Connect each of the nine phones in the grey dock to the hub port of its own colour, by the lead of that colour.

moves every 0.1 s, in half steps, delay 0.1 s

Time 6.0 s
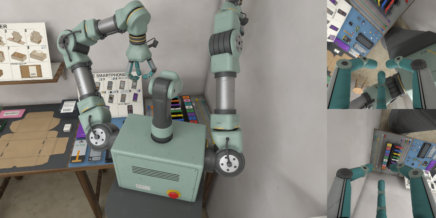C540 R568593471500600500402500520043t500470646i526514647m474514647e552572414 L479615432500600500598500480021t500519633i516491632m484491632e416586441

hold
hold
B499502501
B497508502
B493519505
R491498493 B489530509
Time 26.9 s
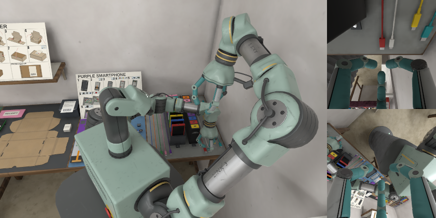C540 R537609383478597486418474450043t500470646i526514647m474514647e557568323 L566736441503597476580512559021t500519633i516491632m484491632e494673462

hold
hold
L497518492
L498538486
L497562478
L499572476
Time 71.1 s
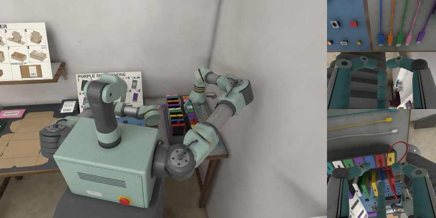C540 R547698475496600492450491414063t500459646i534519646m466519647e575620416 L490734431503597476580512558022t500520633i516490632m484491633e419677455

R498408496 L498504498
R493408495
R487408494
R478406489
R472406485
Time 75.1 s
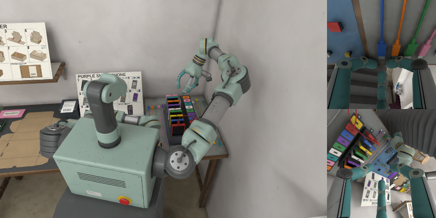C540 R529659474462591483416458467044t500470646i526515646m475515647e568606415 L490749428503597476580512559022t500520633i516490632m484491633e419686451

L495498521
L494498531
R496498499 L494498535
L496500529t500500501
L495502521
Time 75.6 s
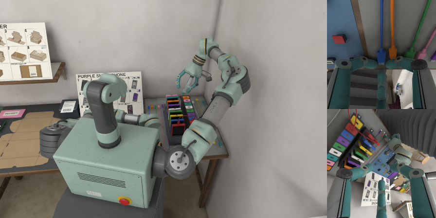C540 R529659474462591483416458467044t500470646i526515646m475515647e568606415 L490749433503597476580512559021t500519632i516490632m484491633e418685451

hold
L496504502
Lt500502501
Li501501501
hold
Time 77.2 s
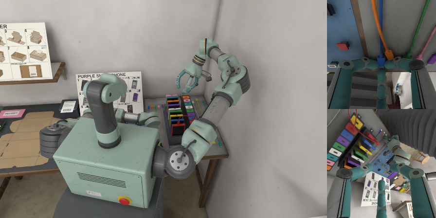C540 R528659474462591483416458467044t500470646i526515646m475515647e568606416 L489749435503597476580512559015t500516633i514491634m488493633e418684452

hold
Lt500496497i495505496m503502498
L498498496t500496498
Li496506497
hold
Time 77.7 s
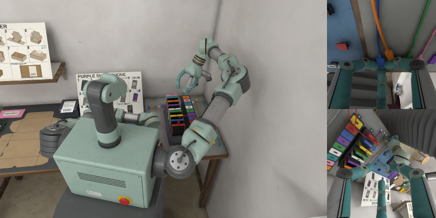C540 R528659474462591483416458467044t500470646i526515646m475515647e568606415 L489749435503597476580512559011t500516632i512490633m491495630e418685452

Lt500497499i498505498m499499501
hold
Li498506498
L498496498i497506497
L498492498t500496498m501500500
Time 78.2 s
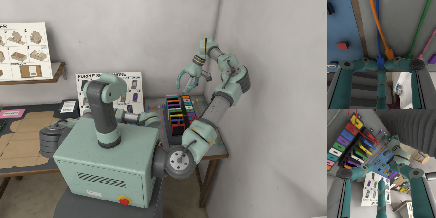C540 R528659474462591483416458466044t500470646i526515646m475515647e568606415 L489749435503597476580512559012t500516633i513491633m491495630e418685452

L498478500
L498460502
L499432506i496506497
L499406510502502500500e503452522
L502376518502504500500e506428530
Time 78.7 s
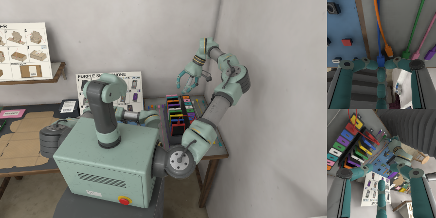C540 R528659474462591483416458467044t500470646i526515646m475515647e568606415 L489745435503597476580512559011t500516633i513491633m492495630e418682453

L505356522502506500500
L507340525502506500500
L507332527502506500500
L508328529502506500500
L508326529502508500500
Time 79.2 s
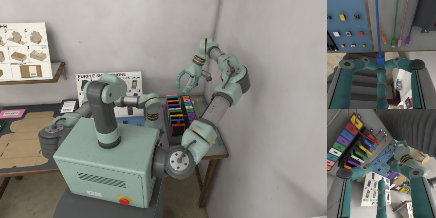C540 R528659474462591483416458467044t500470646i526515646m475515647e568606415 L491718440502597477582511557011t500516633i513491633m492495630e419665459

L508324529502508502500e521374509
L508326529502508502500e520368501
L507324527506510501500e519364494
L505326528510512499500e516356486
L501324526516516498500e515356478
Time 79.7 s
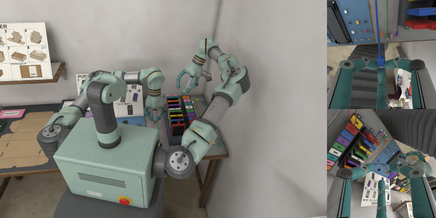C540 R528659474462591483416458467044t500470646i526515646m475515647e568606415 L492685446501598479584511553011t500516633i513491633m492495630e423640461

L497324525522520499500
L495326523526524499500
R496498497 L495326523530526496500
R490500497500502500500 L495328523535530494500
R478506499498504502500 L495330521543536489500
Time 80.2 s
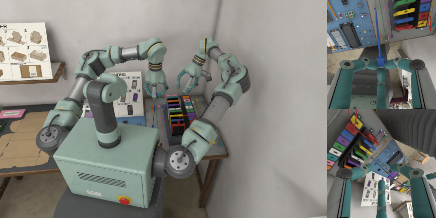C540 R528659474462591483416458466044t500470646i526515646m475515647e568606415 L493652452500600493591503542011t500516633i513491633m492495630e425611455

R458514503497508504500 L494330519548542484500
R438522506497510508500 L494332519552548479500
R423528510495512509500 L492334519554552479500e459420447
R419530510495512511500 L492340519554552479500
R429526509495512509500 L494360515548546480500
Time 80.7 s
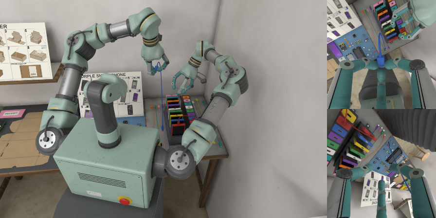C540 R521662475458589483416455471044t500470646i526515646m475515647e567608418 L493620457512597522598485514011t500516633i513491633m492495630e420587442

R446518507497510506500 L496386513540536483500
R466510502 L497426506527524489500
R482504498 L498458502
hold
hold
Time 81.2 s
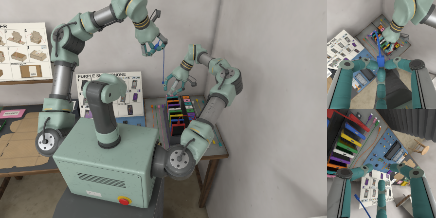C540 R511666477453587483416451477044t500470646i526515646m475515647e565612421 L493599461529587540596475485011t500516633i513491633m492495630e414580437

hold
hold
hold
hold
hold
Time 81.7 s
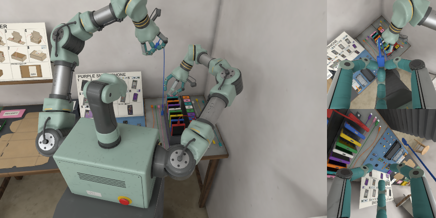C540 R511666477453587483416451477044t500470646i526515646m475515647e565612421 L493599461529587540596475485011t500516633i513491633m492495630e414580436

L496498497
hold
hold
L496498497
hold
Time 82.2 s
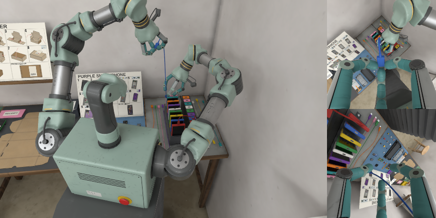C540 R511666477453587483416451477044t500470646i526515646m475515647e565612421 L493599461529587540596475485011t500516633i513491633m492495630e413580436

hold
hold
hold
hold
hold
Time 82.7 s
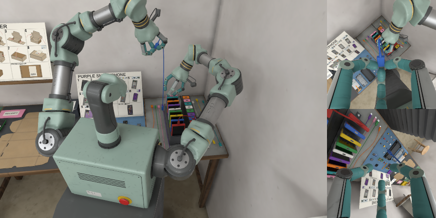C540 R511666477453587483416451477044t500470646i526515646m475515647e565612421 L493599461529587540596475485011t500516633i513491633m492495630e413580436

hold
hold
hold
hold
hold
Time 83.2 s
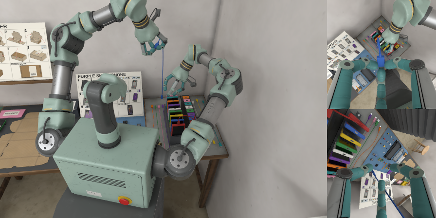C540 R511666477453587483416451477044t500470646i526515646m475515647e565612421 L493599461529587540596475485011t500516633i513491633m492495630e413580436

hold
hold
hold
hold
hold
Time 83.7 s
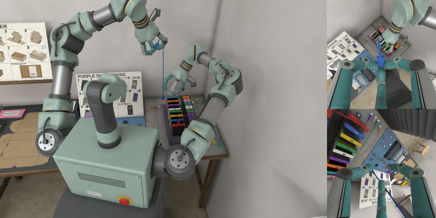C540 R511666477453587483416451477044t500470646i526515646m475515647e565612421 L493599461529587540596475485011t500516633i513491633m492495630e413580436

hold
hold
hold
hold
hold
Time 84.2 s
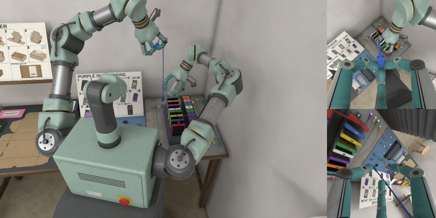C540 R511666477453587483416451477044t500470646i526515646m475515647e565612421 L493599461529587540596475485011t500516633i513491633m492495630e413580436

hold
hold
hold
hold
hold
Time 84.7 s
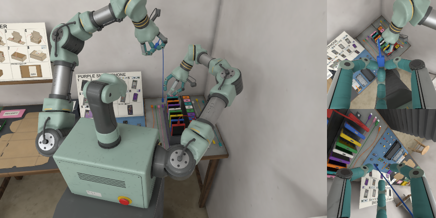C540 R511666477453587483416451477044t500470646i526515646m475515647e565612421 L493599461529587540596475485011t500516633i513491633m492495630e413580436

hold
hold
hold
hold
hold
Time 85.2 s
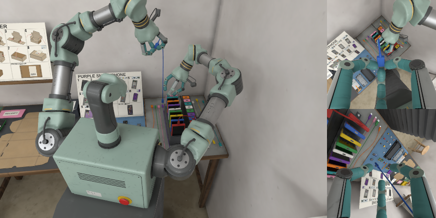C540 R511666477453587483416451477044t500470646i526515646m475515647e565612421 L493599461529587540596475485011t500516633i513491633m492495630e413580436

hold
hold
hold
hold
hold
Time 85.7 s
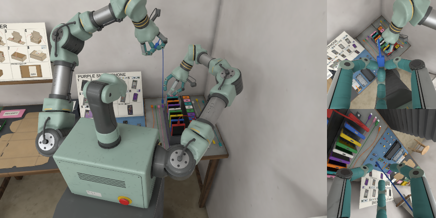C540 R511666477453587483416451477044t500470646i526515646m475515647e565612421 L493599461529587540596475485011t500516633i513491633m492495630e413580436

hold
hold
hold
hold
hold
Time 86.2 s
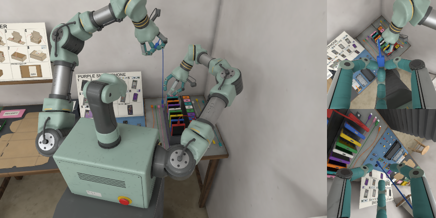C540 R511666477453587483416451477044t500470646i526515646m475515647e565612421 L493599461529587540596475485011t500516633i513491633m492495630e413580436

hold
hold
hold
hold
hold
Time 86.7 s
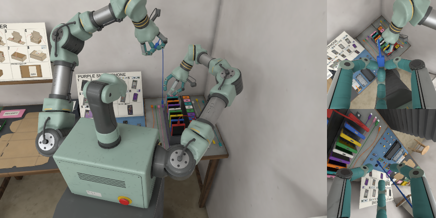C540 R511666477453587483416451477044t500470646i526515646m475515647e565612421 L493599461529587540596475485011t500516633i513491633m492495630e413580436

R494498501500492500500t500503500i498498500m502498500
R490500503500482500500t500503499i496498499m504497498
R483502508500462500500t500503500i498499500m502499500
R477504513500446500500t500503500i496498499m505497499
R470506518500432500500t500500501i500500501m499500501
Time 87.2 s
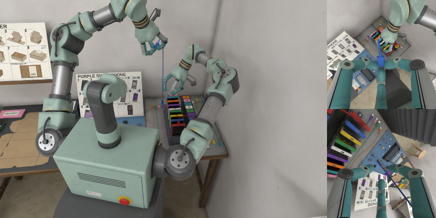C540 R510666478455587478419450468038t500473646i523514646m477513646e562612423 L493599460529587540596475485011t500516633i513491633m492495630e413580436

R468506520500424500500
R466506518500422500500
R468506516500424500500m499501500
R471502512502438502500
R476500505502454502500
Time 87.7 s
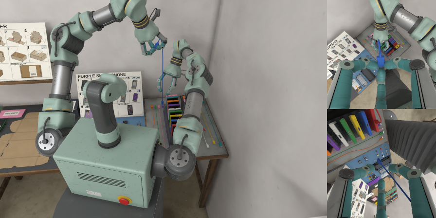C540 R505668482471587459443450434038t500473647i523514647m477513647e538616435 L492599461529587540596475485011t500516633i513491633m492495630e413580436

R484498500502472502500
hold
hold
hold
R501500490
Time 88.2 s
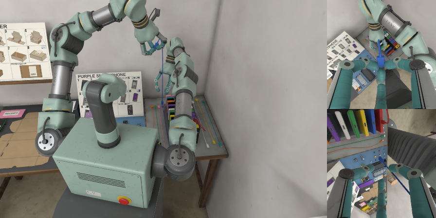C540 R503668483477587456455450426038t500473647i523514647m477513647e524620439 L492599461529587540596475485011t500516633i513491633m492495630e413580436

hold
hold
R498508482t500505500i496497500m504498500
R497520474t500506500i495497500
R493538463t500506500i495497500m504498500e569500491
